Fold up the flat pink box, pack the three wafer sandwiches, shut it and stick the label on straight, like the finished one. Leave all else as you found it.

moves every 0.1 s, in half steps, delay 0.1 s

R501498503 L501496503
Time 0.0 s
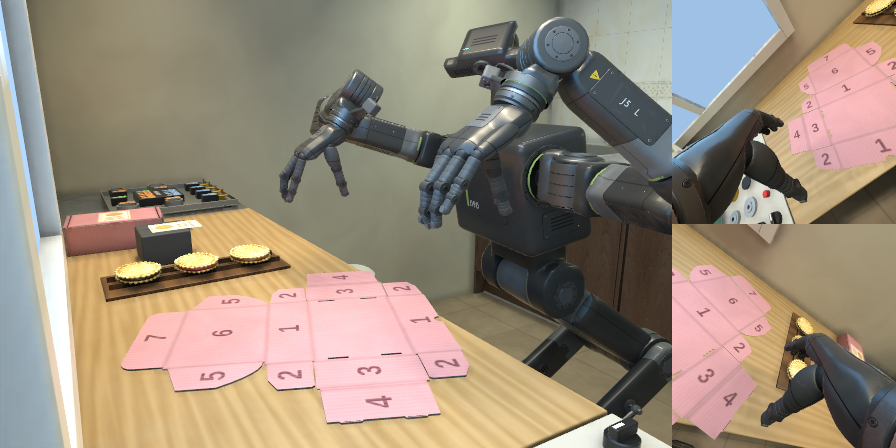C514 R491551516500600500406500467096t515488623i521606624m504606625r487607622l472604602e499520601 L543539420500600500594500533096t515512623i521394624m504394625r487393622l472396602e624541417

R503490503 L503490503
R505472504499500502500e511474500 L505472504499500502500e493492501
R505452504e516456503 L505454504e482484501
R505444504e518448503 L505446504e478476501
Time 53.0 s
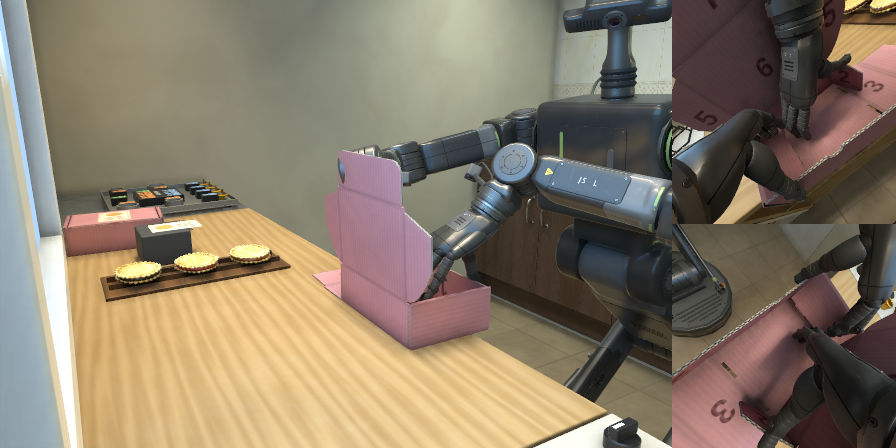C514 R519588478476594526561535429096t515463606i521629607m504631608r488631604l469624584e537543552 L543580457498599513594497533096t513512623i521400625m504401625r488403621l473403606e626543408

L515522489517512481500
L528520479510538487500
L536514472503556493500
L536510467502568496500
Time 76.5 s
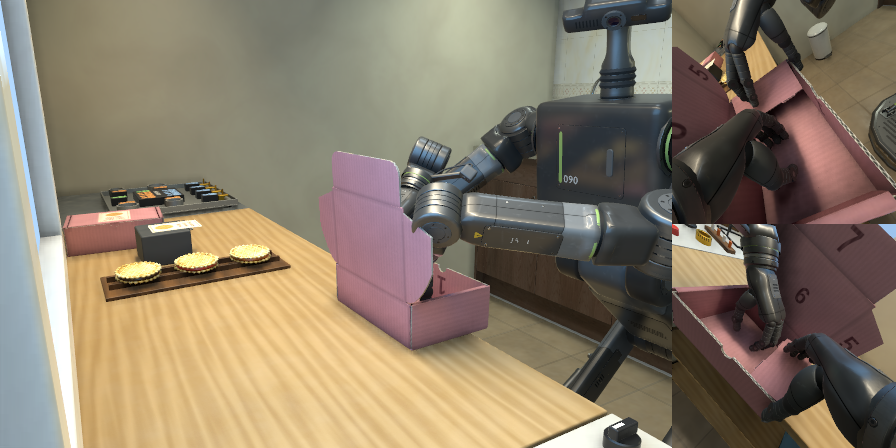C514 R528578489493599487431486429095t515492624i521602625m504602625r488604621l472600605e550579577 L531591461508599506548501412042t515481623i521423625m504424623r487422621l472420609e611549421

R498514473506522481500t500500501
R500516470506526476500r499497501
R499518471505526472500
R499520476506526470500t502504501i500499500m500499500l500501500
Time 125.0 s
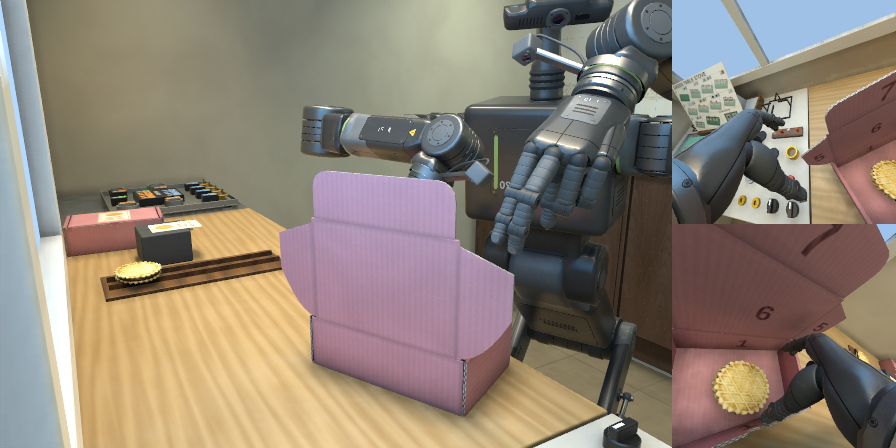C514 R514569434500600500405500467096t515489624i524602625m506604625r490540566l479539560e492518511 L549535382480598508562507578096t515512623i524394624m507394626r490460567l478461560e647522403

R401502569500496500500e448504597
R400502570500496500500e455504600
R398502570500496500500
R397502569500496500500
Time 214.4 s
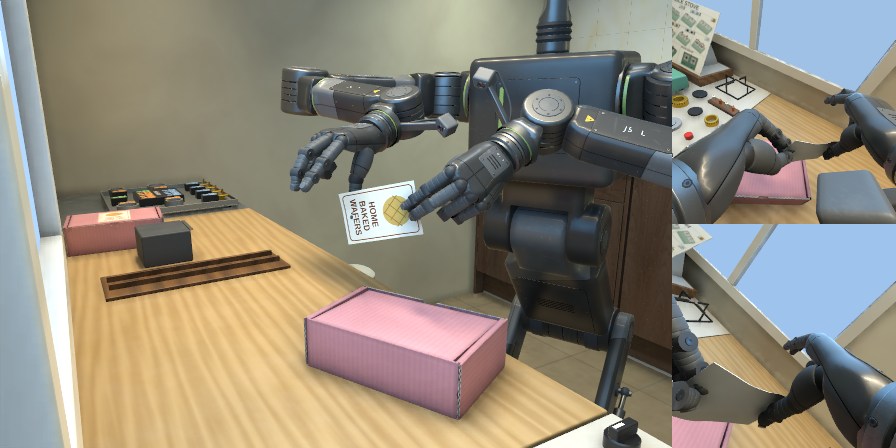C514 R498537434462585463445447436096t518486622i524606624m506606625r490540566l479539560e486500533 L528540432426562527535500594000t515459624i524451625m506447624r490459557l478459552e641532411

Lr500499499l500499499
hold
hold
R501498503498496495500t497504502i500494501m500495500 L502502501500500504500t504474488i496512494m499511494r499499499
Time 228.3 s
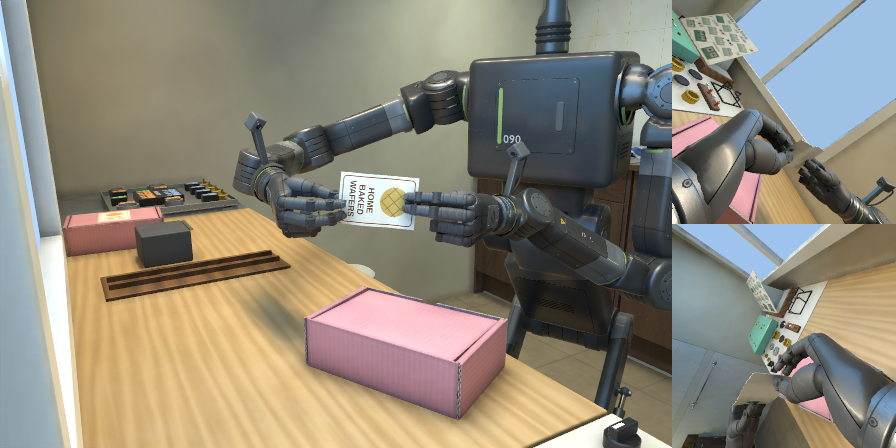C514 R502541441594506466466528410019t516530624i524563625m506564625r490541559l478541554e486533554 L528541441401491505504512599000t515459624i523448625m506449625r490457556l478458551e643587479

R490494493485488504500t499488500i500506501m500505501r500500504l500500503e512524472 Li499505498
R489494495485488504500i500506500r500501503l500500502e515530465
R485494494482484506500t500494500r500500502e516526457 Lt501486495i499506498e502500494
R481490494477480508500t500499500r500500502l500500501e518516442 Lt501484493i499507497m500509494
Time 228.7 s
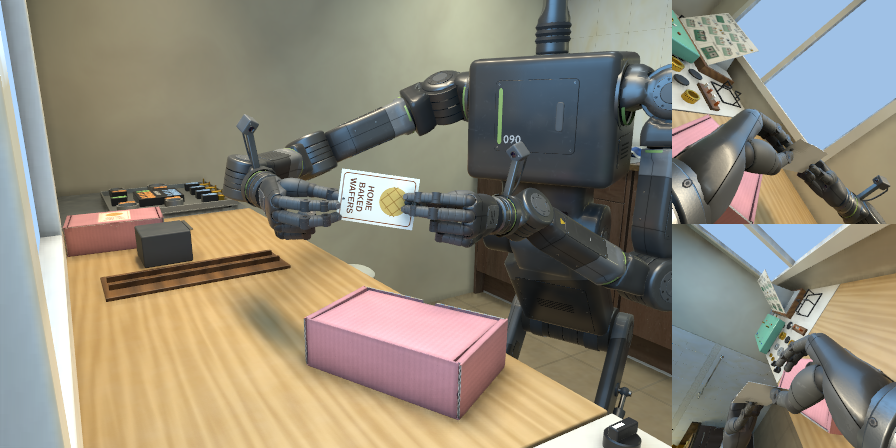C514 R500540440596506473473518405038t514516624i524569625m506569626r490540564l478540558e489538548 L528541442401491505504512599000t515459624i523448625m505449625r490457556l478458551e643587479

R476488496470476509500t501503499l500500501e523514431 L505500498t501481492i498508497m500510494
R473486502468476508500t501507499e521502424 Lt501480491
R472488510473478508500t501509499r500500501l501499501 Lt501479491
R471484518477482508500t500510499l501499501
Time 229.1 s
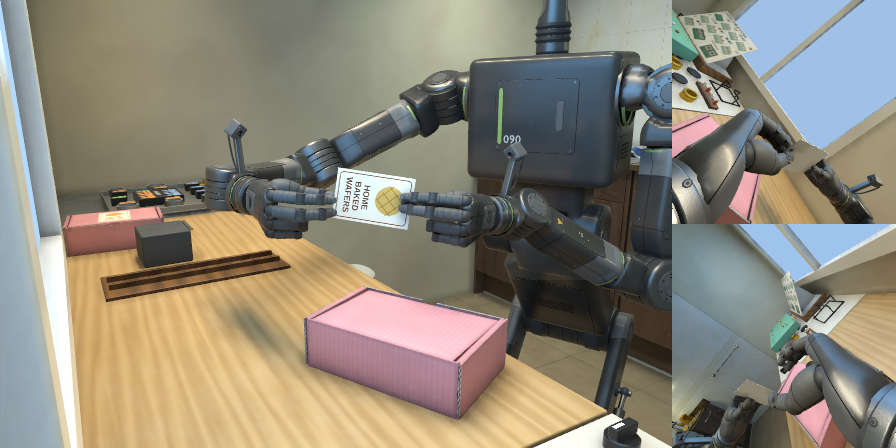C514 R497539440599507487488498401040t515514625i524570625m506570626r490540565l478540559e493540535 L527541442401491506505512599000t515460624i523448625m506450625r490457556l478458551e642587479

R473486521484488506500t500510499
R480490517492492503500
Rt500502500 Lt501485495i499506498m499506497
hold
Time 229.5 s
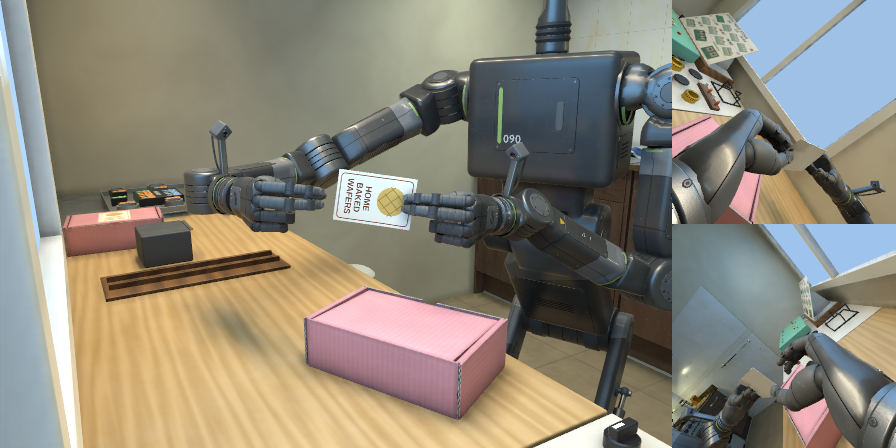C514 R493537443599509494495489401030t516525624i524570625m506570626r490540566l479539559e493537531 L528541441401491505504512599000t515459624i523448625m506450625r490457556l478458551e643587479

R504496500499498502500
hold
hold
hold
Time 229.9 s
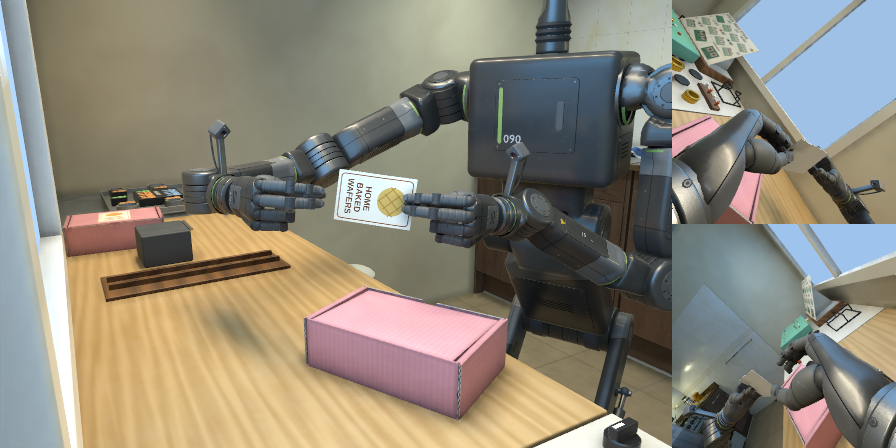C514 R493537443599510495496488401030t516524624i524570625m506570626r490540566l479539559e493536530 L528541441401491505504512599000t515459625i523448625m506450625r490457556l478458551e643587479

hold
hold
R504496502
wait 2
R504498500
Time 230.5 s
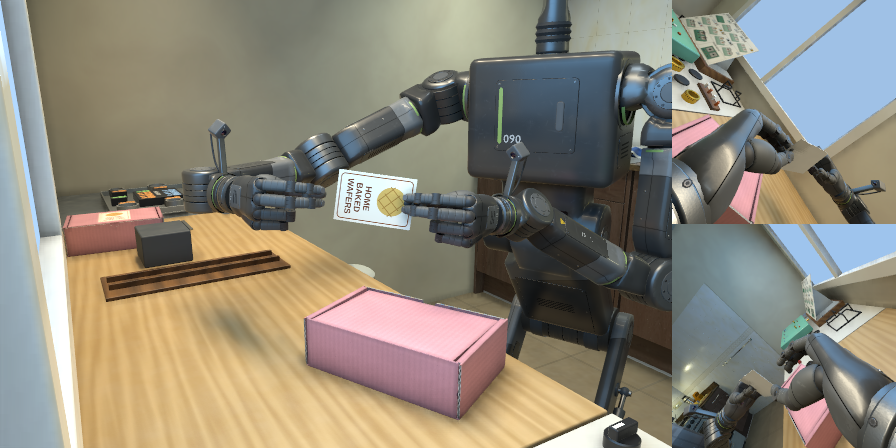C514 R493537443599510495496488401030t515524624i524570625m506570626r490540566l479539559e493536531 L528541441401491505504512599000t515459625i523448625m506450625r490457556l478458551e643587479

hold
R504498502502502501500i500499501m500499500
R510496507510506502500t500503500i499499500m500497499r500500499
R519494512517512505500t499500501m500497500r499500500
R524494515519512506500i500498500m500499500
R528496512515510504500t500506499i500495499m500497499r500500499l500500499
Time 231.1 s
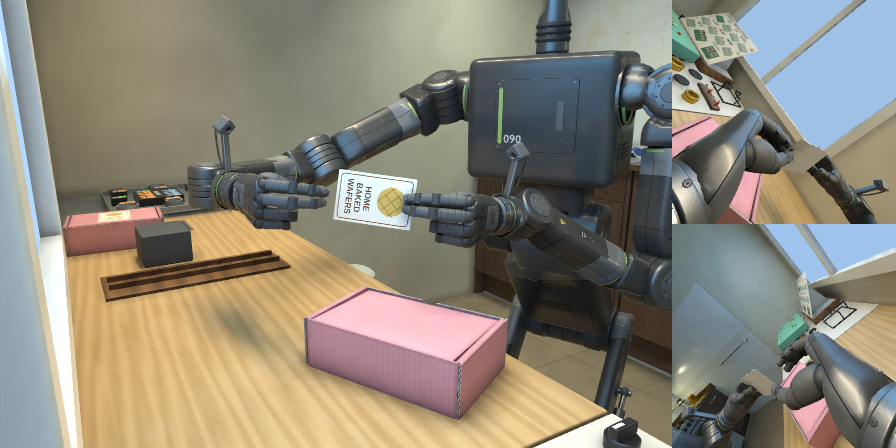C514 R495537445599513491491496400028t515525624i523568625m506567625r490540566l479539559e490538540 L528541441401491505504512599000t515459625i523448625m506450625r490457556l478458551e643587479

R529498504t500503500i500499500m500499500r501500500l500501500
R529500499t500505499i500499500m500498500l501500500
R528500497t501510498i500496500m500495499r500501498l500500498
R523502497t500499500i500499500m501500500r499500500l500500501
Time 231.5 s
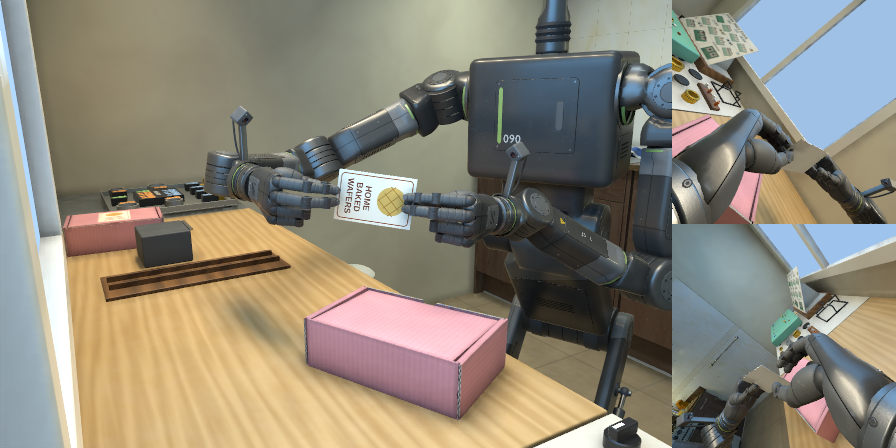C514 R500537445598514488488501401021t515530624i523566625m506565625r491540566l479539559e490539544 L528541441401491505504512599000t515459625i523448625m506450625r490457556l478458551e643587479

R516500498i500501500l500500501
Rm500503501
hold
Rt500502500i500498500m500497500
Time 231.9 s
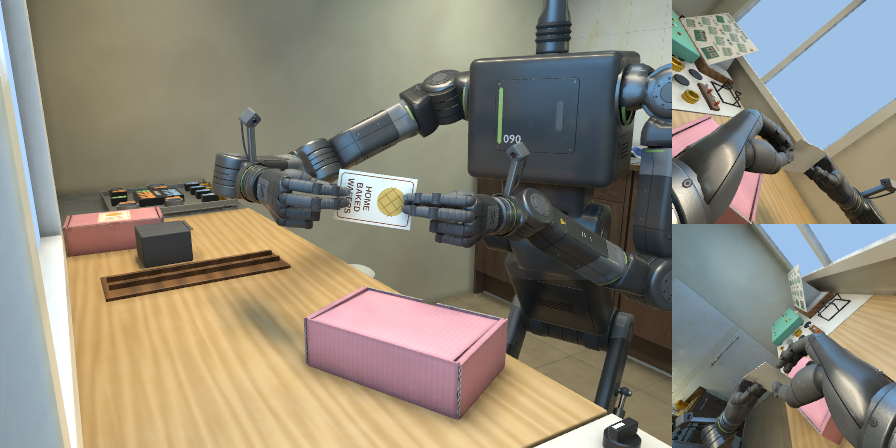C514 R502538445598514488488500401023t515528624i524566625m506565625r490540566l479539560e490540545 L528541441401491505504512599000t515459625i523448625m506450625r490457556l478458551e643587479

Rt500505500i500496500m500495500
Ri500496500m500495500
Rt500504500i500496500m500495500
Rt500503500i500496500m500495500
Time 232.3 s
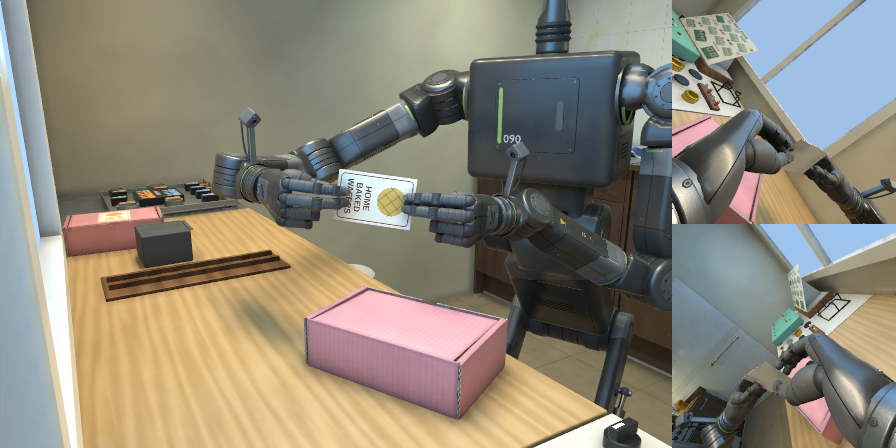C514 R502538445598514488488500401013t515533624i524562625m506560625r490540566l479539560e490540545 L528541441401491505504512599000t515459625i523448625m506450625r490457556l478458551e643587479

Rt500503500i500496500m500495500
Rt500504500i500495500m500495500
Rt500504500i500495500m500495500
Rt500504500i500495500m500495500
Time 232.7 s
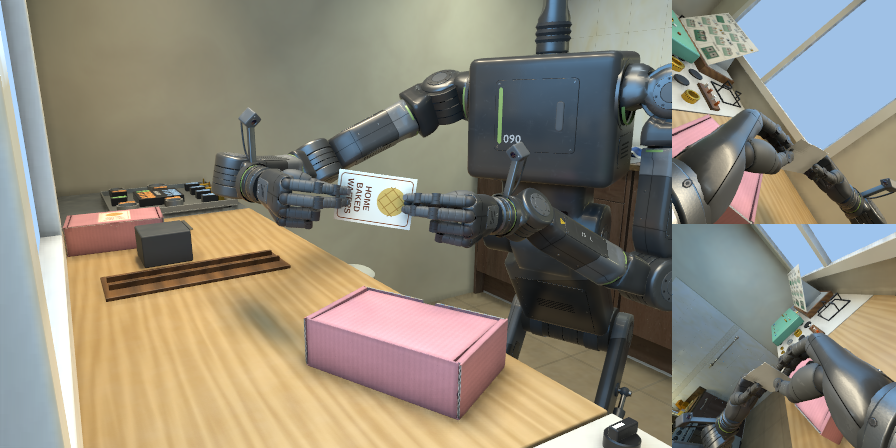C514 R502538445598514488488500401003t515537624i524556625m506554626r490540566l479539560e490540545 L528541441401491505504512599000t515459625i523448625m506450625r490457556l478458551e643587479

Rt500504500i500495500
Rt500504500i500496500m500499500
Ri500498500m500498499
Rt500508497i499496498m499494497r500500499l500500499
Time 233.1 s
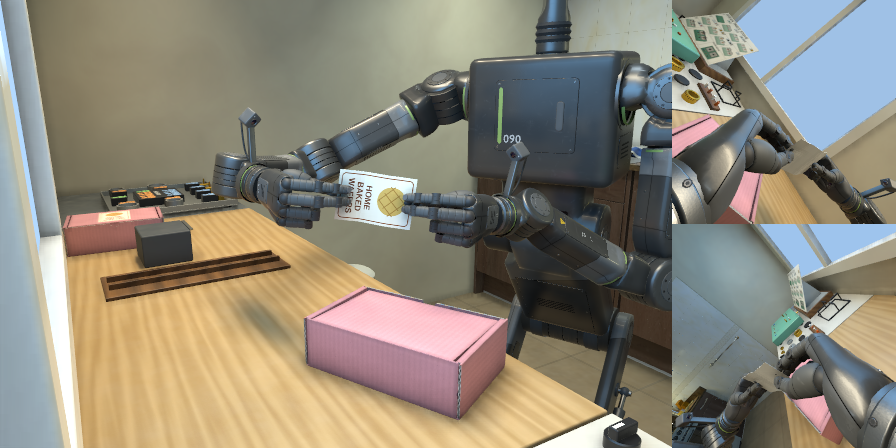C514 R502538445598514488488500401000t515539625i524552626m507552626r490540566l479539560e490540545 L528541441401491505504512599000t515459625i523448625m506450625r490457556l478458551e643587479

Rt501516494i498493497m499490495r500500497l500500497
Rt502521490i497490495m499488493l501500497
Rr500500497
Rt502521491m498488494r500500497l501501498
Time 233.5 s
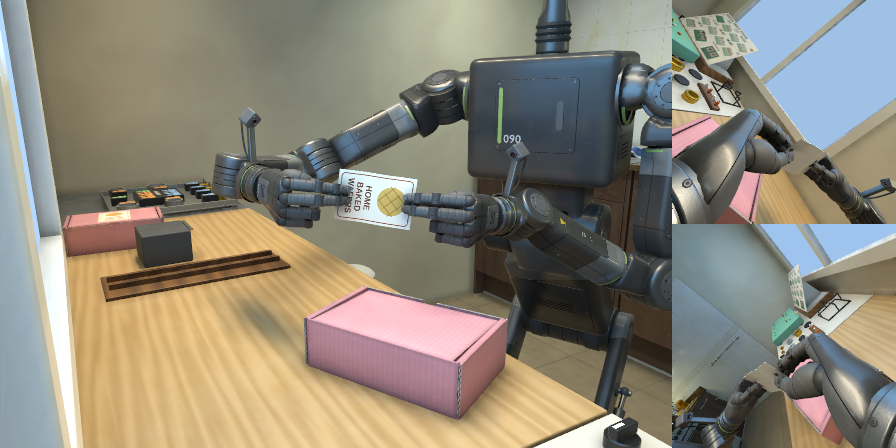C514 R502538445598514488488500401000t515540624i523551625m509550625r490540563l479539557e490540545 L528541441401491505504512599000t515459625i523448625m506450625r490457556l478458551e643587479

Rl501501498 Lt500486495i499507497
Rr500500497l500500498
Rr500501497l500500498
Ri498492497l500500498
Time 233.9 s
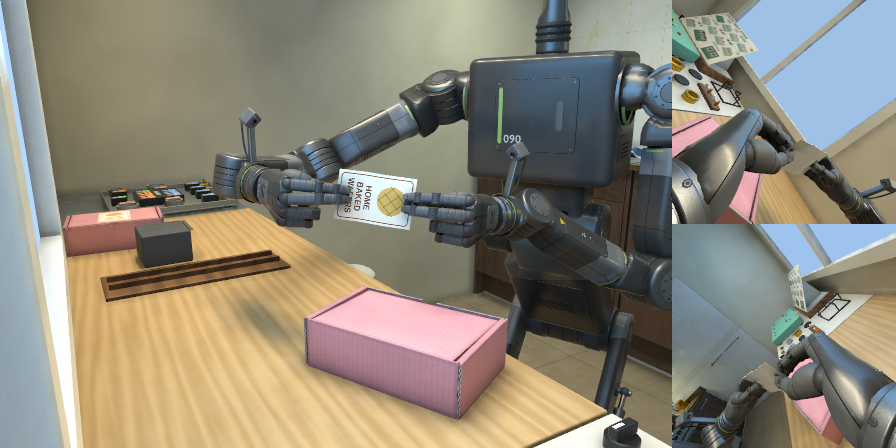C514 R502538445598514488488500401000t515540624i523550625m508550625r490540559l479540554e490540545 L528541441401491505504512599000t515460625i523448625m506450625r490457556l478458551e643587479

hold
Rr500501498l500501498
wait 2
Rr500501499l500501499 L502498496497504501500t500493497i499504498m500503498
L501498492497508501500t500499500i500501500m500501500
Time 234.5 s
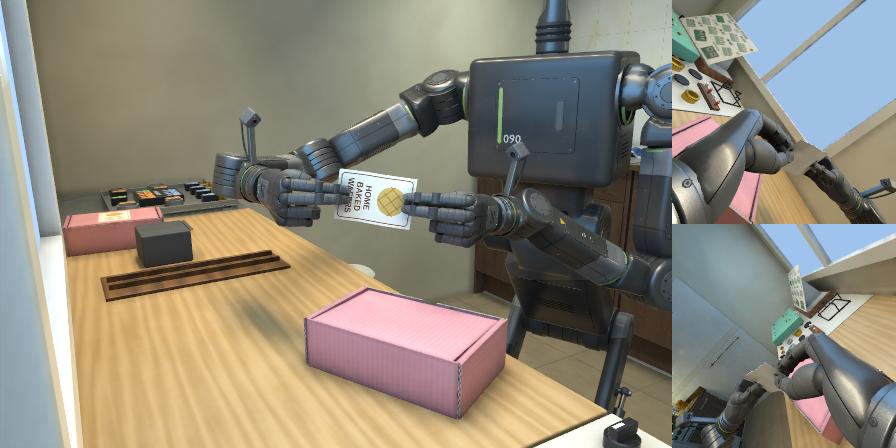C514 R502538445598514488488500401000t515540624i523551625m508550626r490542557l478541551e490540545 L528541441401491506505512599000t515460625i523448625m506450625r490457556l478458551e643587478

L503496488497510501500t500501500i500499500m500499500
L503496488500510500500t500501500i500498500m500498500
L501498492500510500500t500502500i500497500m500497500
L501498494498510499500t500503500i500497500m500496500
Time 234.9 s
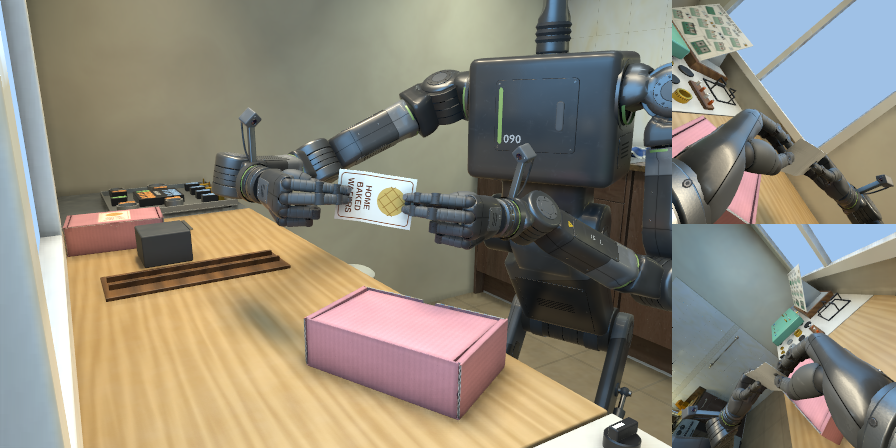C514 R502538445598514488488500401000t515540624i523551625m508550625r490542556l478542551e490540545 L528540440401490513512513598000t516462625i523446625m506448625r490457556l478458551e645586470

L501498494497512501500t500509499i500492500m500490500r500501504l500502503
L499496491497516501500t500503499i500498500m500496500l500501503
L498498490497528501500t499507499i500494500m500493500r500501503l500501503
L498496490495538502500t499511499i500490500m500490500r500501505l501502503
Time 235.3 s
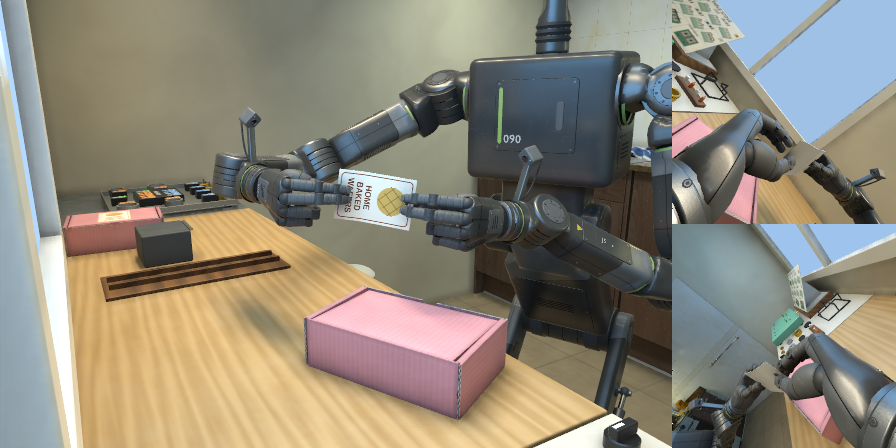C514 R502538445598514488488500401000t515540624i523551625m508550625r490542556l478542551e490540545 L527540439404490525523515596012t515468624i523441625m506441625r490458559l478459554e649583460

Rt503521491m497488493r500501499 L496496489493546501500t499513499i500491500r500501505l501502504
L498496490493546501500t500507500i500497501m501497501r500501505
Rm498489494 L504496491494538499500t500507500i500496501m501496501l501501502
Rm502492495 L514500493496528500500t500507500i500495500m500495500r500500502l500500502
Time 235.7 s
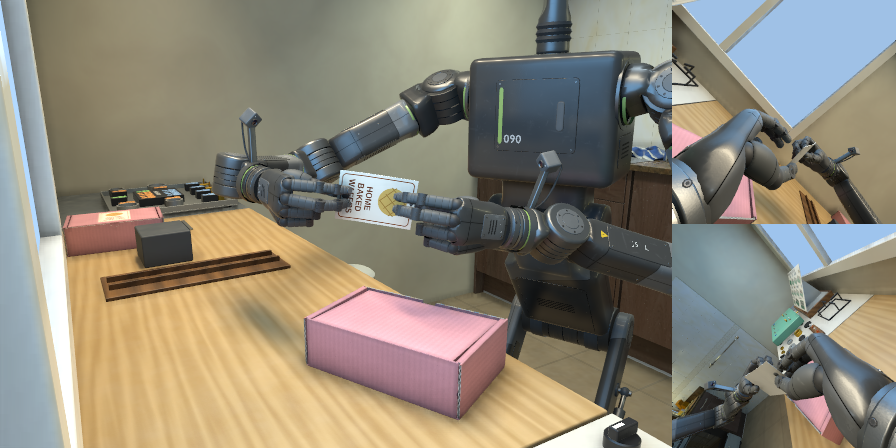C514 R503538445598514489488501401000t515540624i523551625m502548625r490543556l478542551e490540545 L526540438415491552549519585032t515479624i523432626m506432626r490460565l479461558e654570437

L522500494497520501500t500508500i500494500m500493500r500500501
L529502493498514499500
L542504488496512498500m500498500
Rt501520492i498490496m499490495 L544506484491514496500t500500501i500496500m500497500
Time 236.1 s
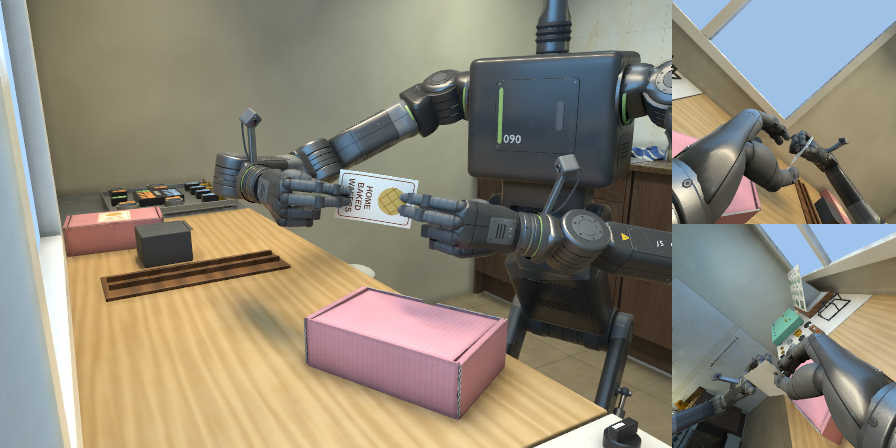C514 R502538445598514488488501401000t516540624i523552625m507549625r490543556l478542551e490540545 L531541436421493561558520579045t515486624i523427626m506426626r490460566l478461559e660563431

L531510474473522486500t500503501i500491500m500492500
L515512461455528479500t500506501i500489500m500489500
L503512447445532472500e485346407
L497514446441532470500e469356430
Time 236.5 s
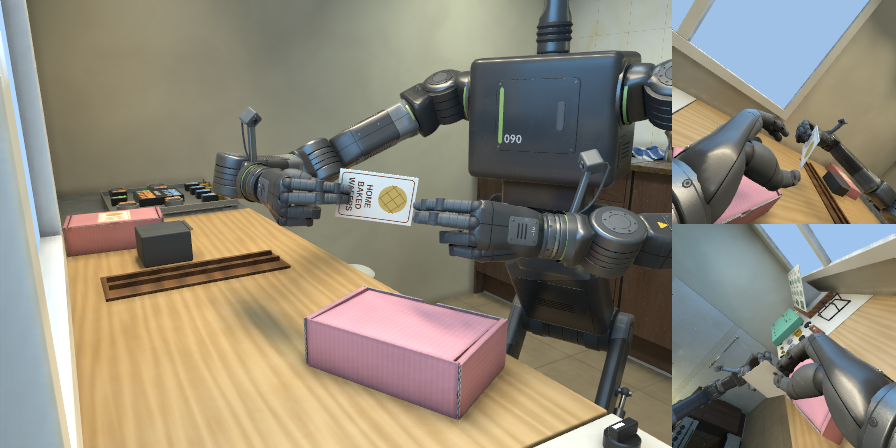C514 R503538445598514488488501401000t517540624i524551625m508549625r490543556l478542551e490540545 L536544430433518572573530561060t514491625i523416626m506416625r490460566l478461559e663541415

L494514447438534467500e453364447
L493512449436534466500e442376462
L493514451432536465500
L490516452432536466500
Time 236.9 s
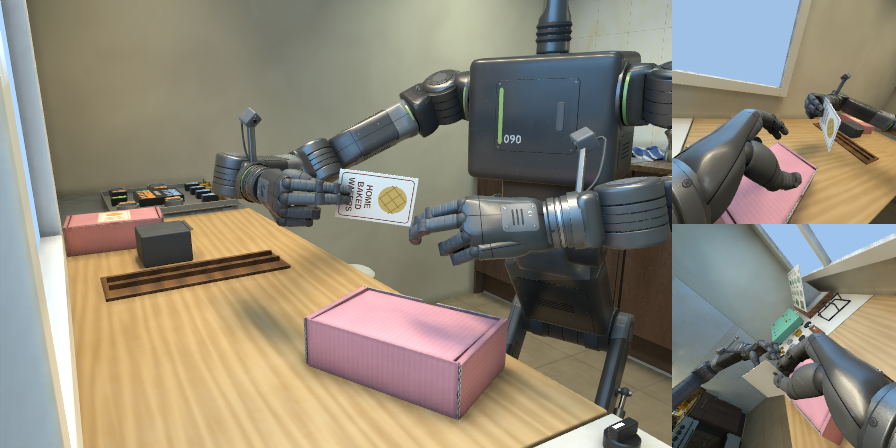C514 R503538445598514488488501401000t517540624i524551625m508549625r490543556l478542551e490540545 L535550419459561567591530528063t514493625i523415626m506414625r490460566l478461559e652517407

L490516452432536466500
Rt500521491i497491496 L491518455434536465500
L490518457434536465500
L490520457434536467500
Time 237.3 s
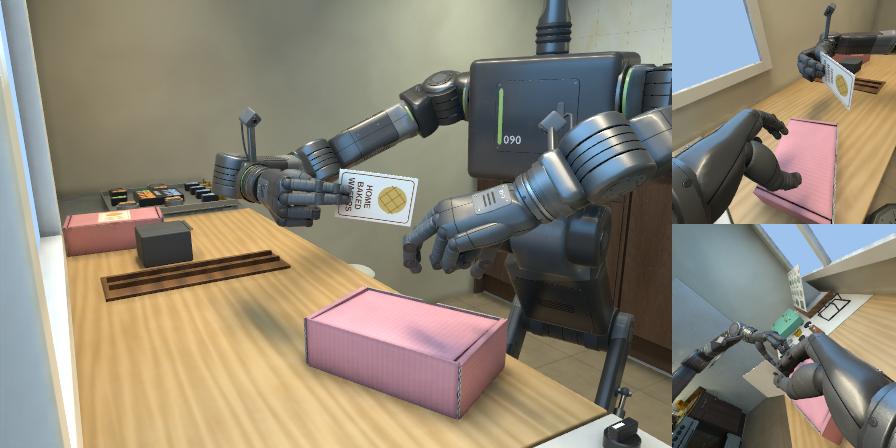C514 R503538445598514488488501401000t517540624i524551625m508549625r490543556l478542551e490540545 L535555408492592538599512493063t514493625i523415626m506414625r490460566l478461559e636502408

L491520459437534469500
L494520463441532470500
L496514474457524479500
L499508487474514489500
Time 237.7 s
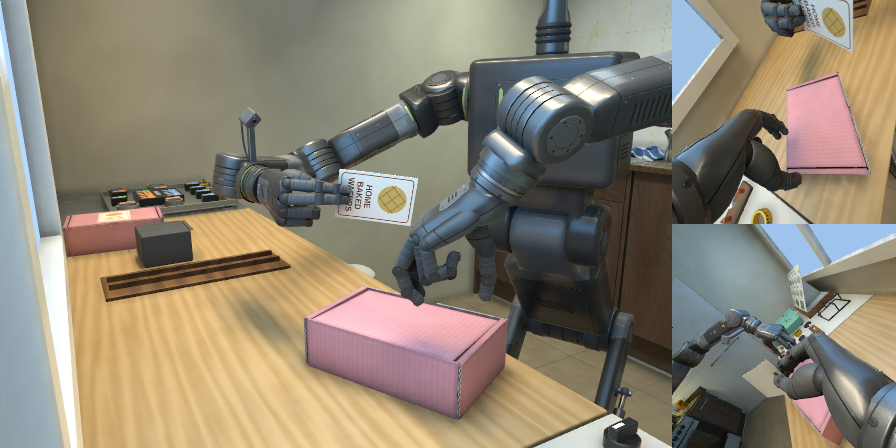C514 R502538445598514488488500401000t517540624i524551625m508549625r490543556l478542551e490540545 L534560399515599500595486473063t514493625i523415626m506414625r490460566l478461559e622494412

L502502494489506495500
hold
hold
hold
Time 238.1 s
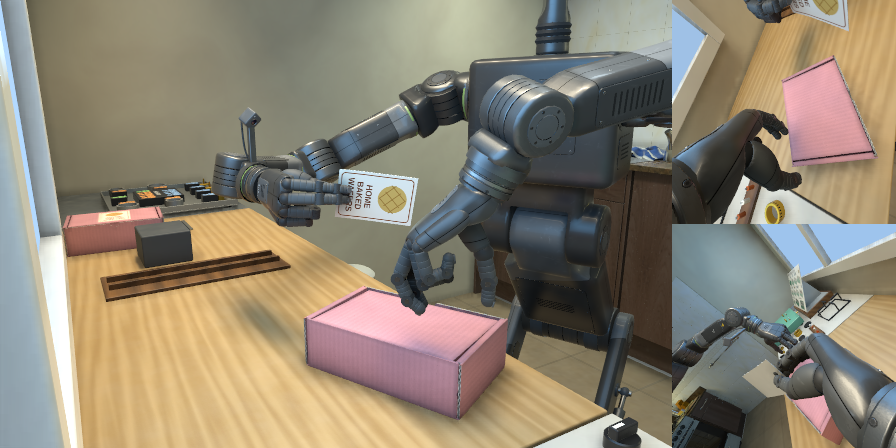C514 R502538445598514488488501401000t517540624i524551625m508549625r490543556l478542551e490540545 L534560398517598495594482471063t514493625i523415626m506414625r490460566l478461559e621493412

L501498503
hold
Rt499521491 L501498503
L502498505
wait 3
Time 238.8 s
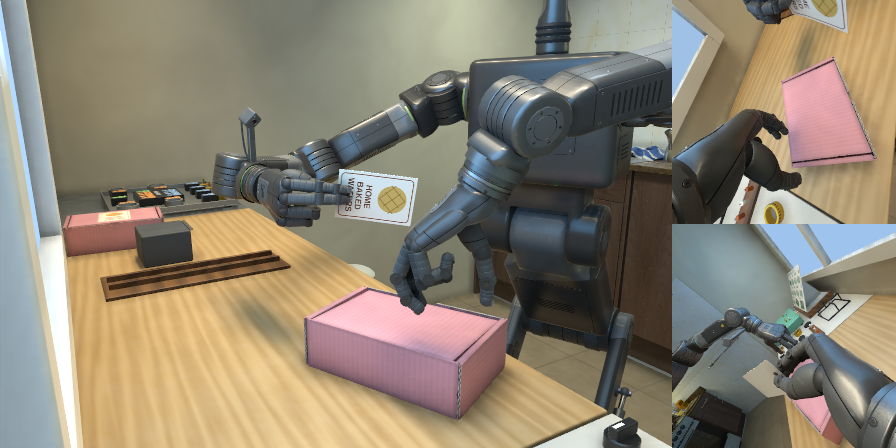C514 R502538445598514488488501401000t517540624i524551625m508549625r490543556l478542551e490540545 L534560398517598495594482471063t514493625i523415626m506414625r490460566l478461559e621493413

R513500495497512523500
R527502488492526544500
R534504486489534556500e483478560
R534506486487534555500e484470554
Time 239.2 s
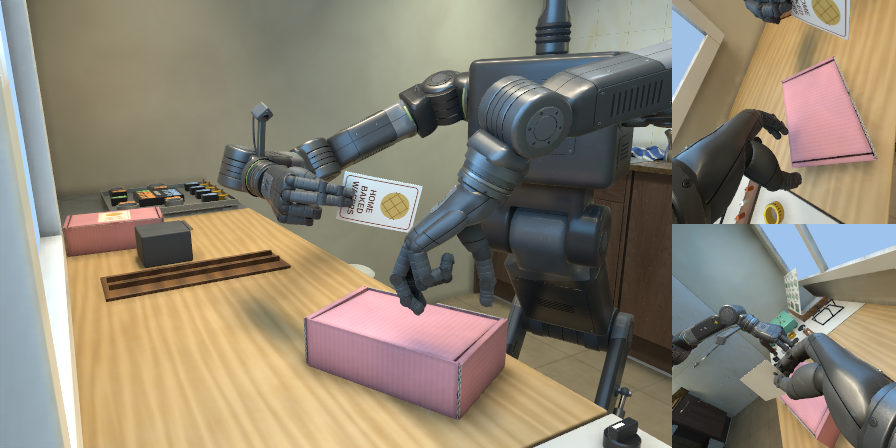C514 R505539443592532477478494403000t517540624i524551625m508549625r490543556l478542551e488538553 L534560398517598495594482471063t514493625i523415626m506414625r490460566l478461559e621493412

R532506486489532556500e484462543 L502498501
R533506484489532556500t498521491i498492497e483454530
R530504485488528547500e482446521
R526504489490522539500
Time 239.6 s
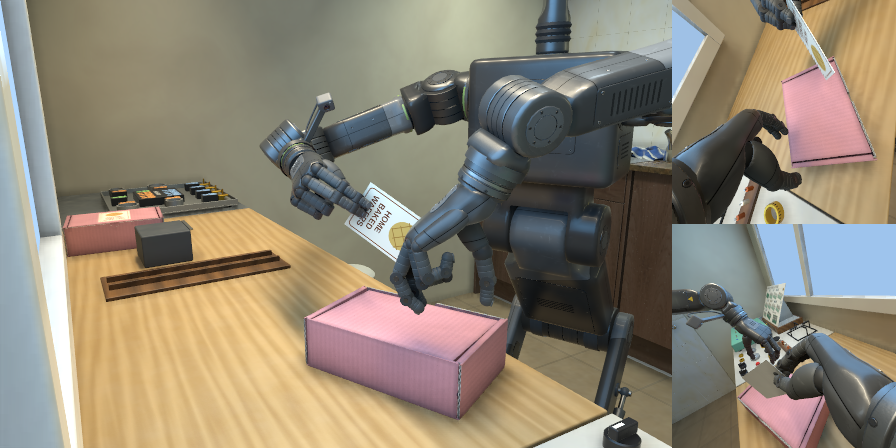C514 R510542439567560456463476410000t516540624i524552625m508549625r490543556l478542551e485529560 L534560398517598495594482471063t514493625i523415626m506414625r490460566l478461559e621493413

R523504492492518534500
R525504491492518534500e508530491
R529506488492522538500e524574480
R528508486491526542500e537598470
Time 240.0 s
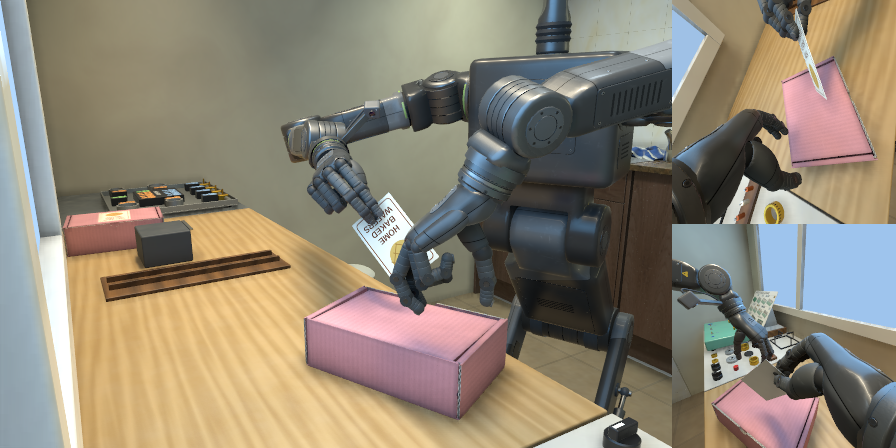C514 R515544437546570445460461417000t516540624i524552626m508549625r490543556l478542551e486533559 L534560398517598495594483471063t514493625i523415626m506414625r490460566l478461559e621493413

R529508484488528547500e543596460
R532512481489530552500
R537512479487534555500
R537512479486534557500
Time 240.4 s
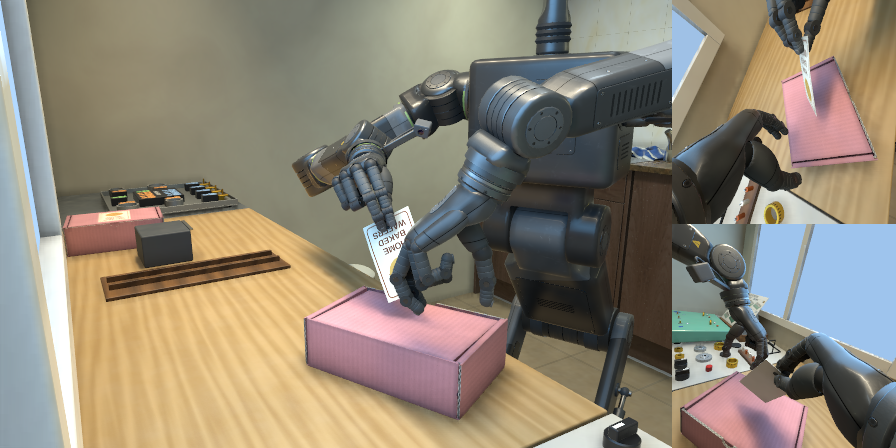C514 R519546433510575435460443428000t516540624i524552626m508549625r490543556l478542551e495550550 L534560398517598495594482471063t514493625i523415626m506414625r490460566l478461559e621493413

R537514479487534560500
R537516479488534558500
R534522482489530552500
R530530487489526545500e554538464
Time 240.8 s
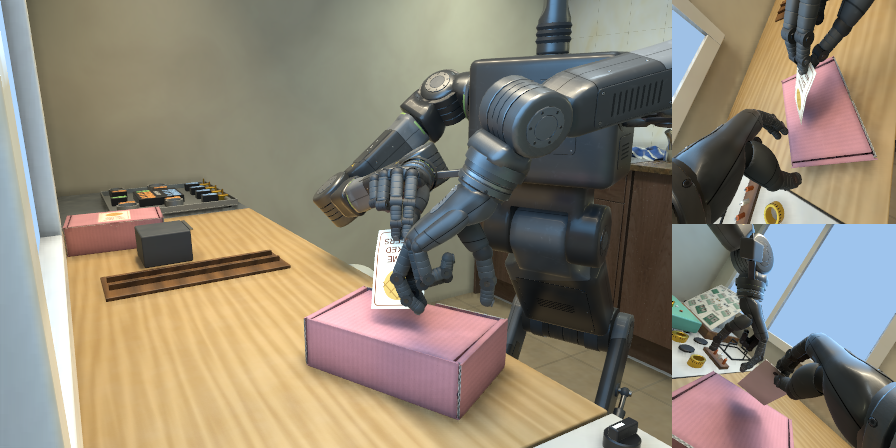C514 R524549428468565431471424442000t516540624i524552626m508549625r490543556l478542551e508563539 L534560398517598495594483471063t514493625i523415626m506414625r490460566l478461559e621493413

R522542494493518532500
R514552502
R509552510
R508544517
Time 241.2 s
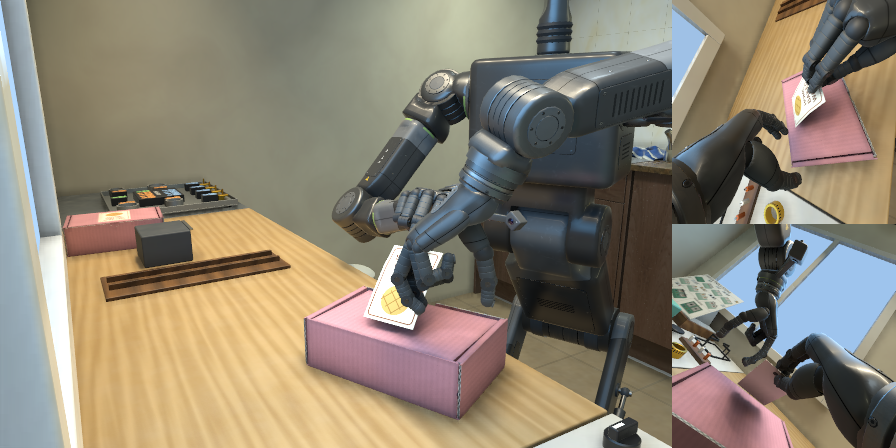C514 R528558427450555433480417448000t516540624i524552626m508549625r490543556l478542551e514569538 L534560398517598495594483471063t514493625i523415626m506414625r490460566l478461559e621493413

R510536517
R509530515
R507520509e501502509
R504512506
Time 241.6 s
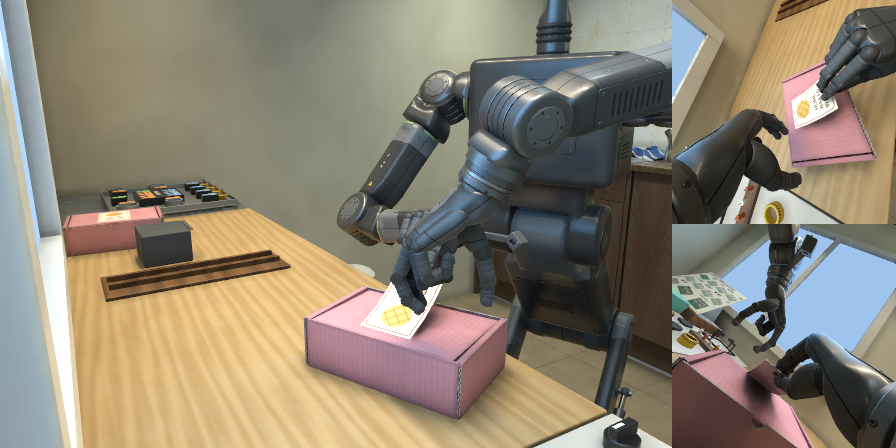C514 R529565430450555433480417448000t516540624i524552626m508549625r490543556l478542551e516571542 L534560398517598495594483471063t514493625i523415626m506414625r490460566l478461559e620493413

hold
hold
hold
hold
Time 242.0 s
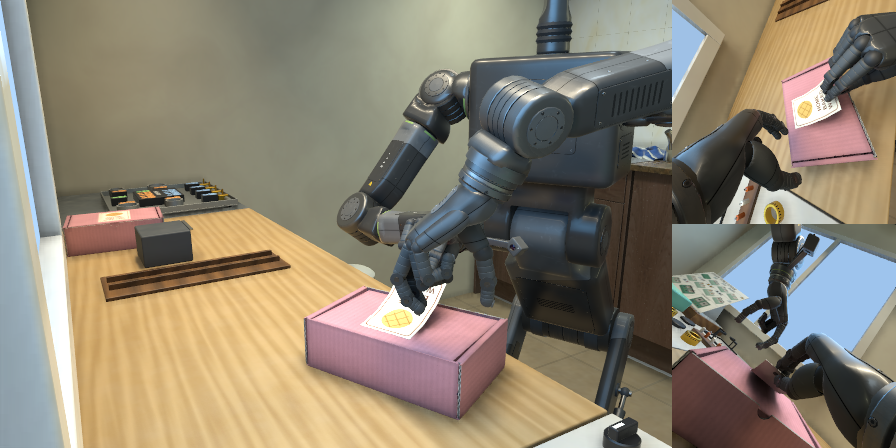C514 R530566430450555433480417448000t516540624i524552626m508549625r490543556l478542551e516571542 L534560398517598495594483471063t514493625i523415626m506414625r490460566l478461559e620493413

hold
hold
R498498504
hold
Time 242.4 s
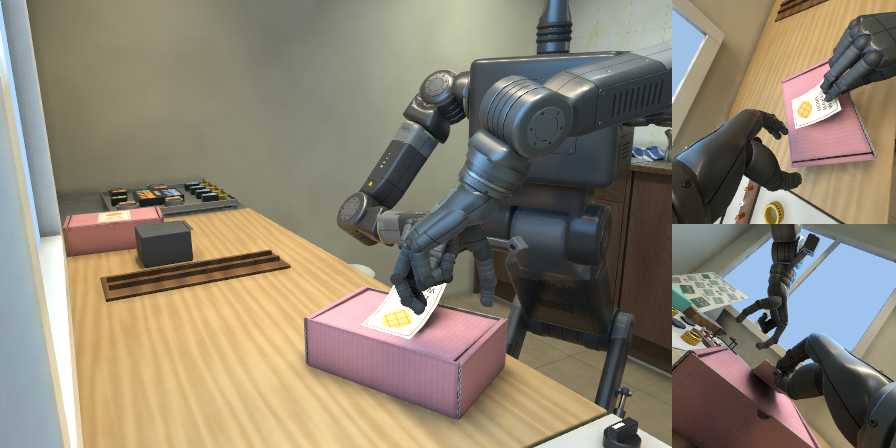C514 R530566430450555433480417448000t516540624i524552626m508549625r490543556l478542551e516571542 L534560398517598495594483471063t514493625i523415626m506414625r490460566l478461559e620493413

hold
hold
R496508500499496502500
R492518499499492502500
R494526499
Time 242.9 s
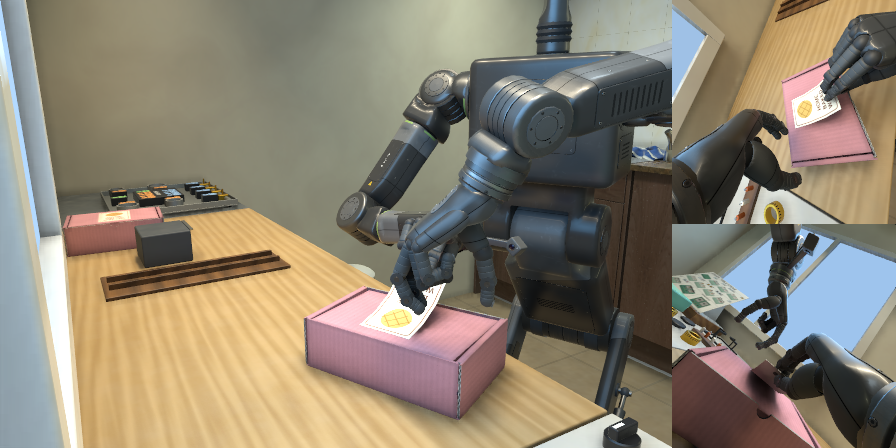C514 R529567430451554432481417447000t516540624i524552626m508549625r490543556l478542551e515570544 L534560398517598495594483471063t514493625i523415626m506414625r490460566l478461559e620493413

R499524502
R503516503
hold
hold
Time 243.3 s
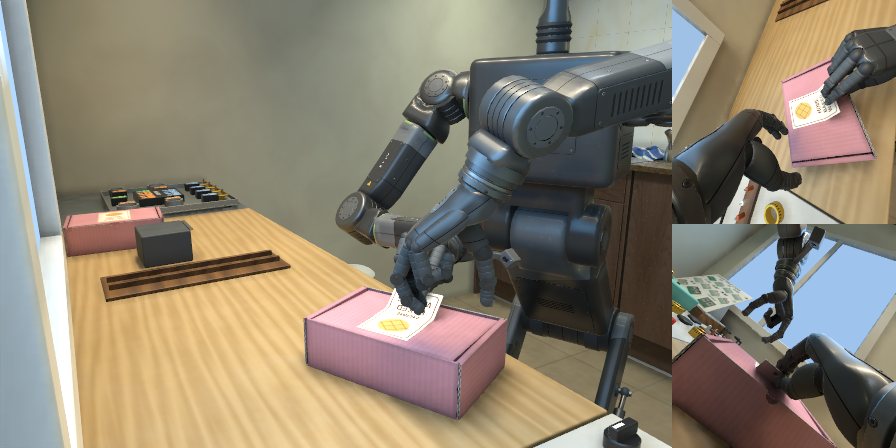C514 R529572430452554431482417447000t516540624i524552626m508549625r490543556l478542551e515571545 L534560398517598495594483471063t514493625i523415626m506414625r490460566l478461559e620493413

hold
L493506532
L486514564
L481518585
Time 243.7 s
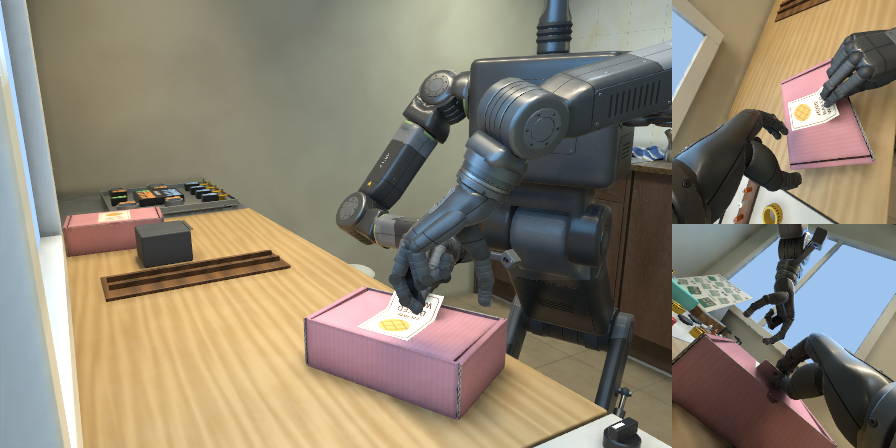C514 R529572430452554431482417447000t516540624i524552626m508549625r490543556l478542551e515571545 L533562404517598495594483471063t514493625i523415626m506414625r490460566l478461559e620492413

L482518582
L489526567
L497532549
L503534528
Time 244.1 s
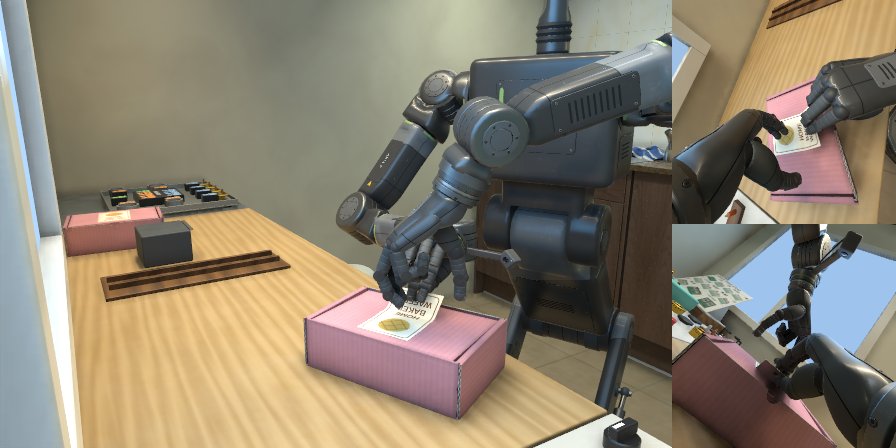C514 R529572430452554431482417447000t516540624i524552626m508549625r490543556l478542551e515571545 L530567417517598495594482471063t514493625i523415626m506414625r490460566l478461559e617491414

L504528515
L504524506
L502518501
L495510491
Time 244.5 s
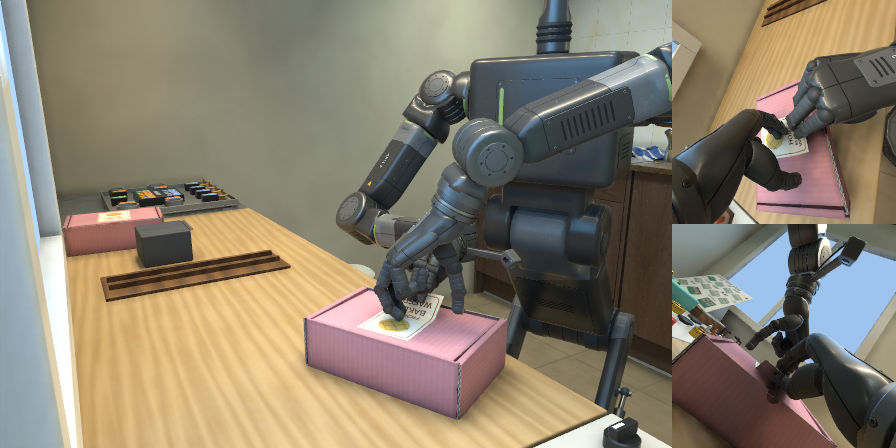C514 R529572430452554431482417447000t516540624i524552626m508549625r490543556l478542551e515571545 L530572419516599495594483471062t514493625i524416626m506415625r490460566l478461559e617493414

L490508483i500499499
L486506477
L486506477i500497499
L486506477i500497500m499497501
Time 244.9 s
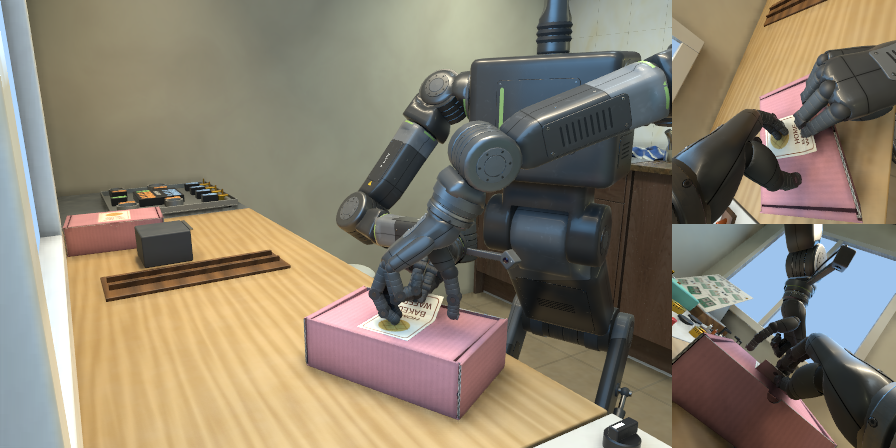C514 R529572430452554431482417447000t516540624i524552626m508549625r490543556l478542551e515571545 L527572415516599495594484471061t514493625i524416625m507417625r490460566l478461559e615496415

L487504479
L496496489m499495501
L507488505
L514488517m500495501
